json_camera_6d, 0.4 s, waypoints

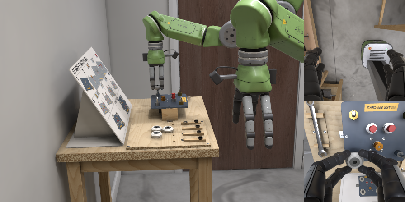R 22 -64 1583, 5 95 30, -2 30 -95, 15, tips 19 -14 145, 18 16 146, -18 15 145, -18 -13 145. L 219 63 858, 5 95 30, 1 -30 95, 126, tips 18 74 147, 18 -74 147, -18 -74 147, -18 74 147. Base. Camera 1336, -5 -95 -30
{"right": {"position": [0.022, -0.064, 1.583], "rotation": [0.998, -0.042, -0.036, -0.021, 0.301, -0.954], "gripper": 0.015, "thumb": [0.019, -0.014, 0.145], "index": [0.018, 0.016, 0.146], "middle": [-0.018, 0.015, 0.145], "ring": [-0.018, -0.013, 0.145]}, "left": {"position": [0.219, 0.063, 0.858], "rotation": [-0.999, 0.046, 0.021, 0.007, -0.298, 0.955], "gripper": 0.126, "thumb": [0.018, 0.074, 0.147], "index": [0.018, -0.074, 0.147], "middle": [-0.018, -0.074, 0.147], "ring": [-0.018, 0.074, 0.147]}, "base": [0.000, 0.000, 0.000]}

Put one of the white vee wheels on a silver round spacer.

{"right": {"position": [0.022, -0.054, 1.585], "rotation": [0.999, -0.041, -0.035, -0.021, 0.301, -0.953], "gripper": 0.000, "thumb": [0.018, -0.009, 0.143], "index": [0.019, 0.008, 0.143], "middle": [-0.017, 0.007, 0.143], "ring": [-0.017, -0.006, 0.142]}, "left": {"position": [0.219, 0.063, 0.858], "rotation": [-0.999, 0.045, 0.021, 0.006, -0.298, 0.955], "gripper": 0.126, "thumb": [0.018, 0.074, 0.147], "index": [0.018, -0.074, 0.147], "middle": [-0.018, -0.074, 0.147], "ring": [-0.018, 0.074, 0.147]}, "base": [0.000, 0.000, 0.000]}
